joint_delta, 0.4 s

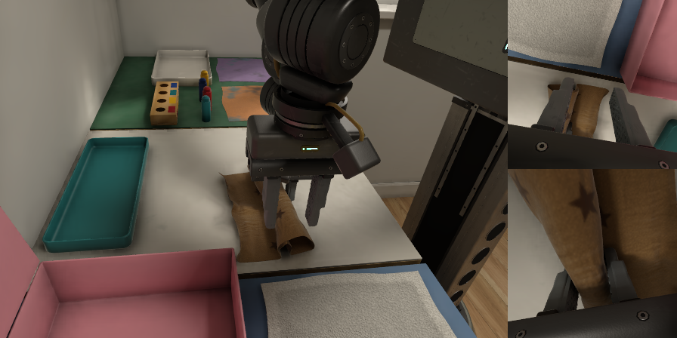R joints 94 -2 -115 93 -65 3 -68, 469 -7 13, 0 0 -100, 96 -29 0, 27. L joints 111 19 -114 93 -71 19 56, 556 165 162, 0 0 -100, 96 -29 0, 40. Torso joints 679. Base. Camera 741 424 441, -37 -73 -57, -91 42 6

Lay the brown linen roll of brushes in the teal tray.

R505501504504497504502473 B500500500
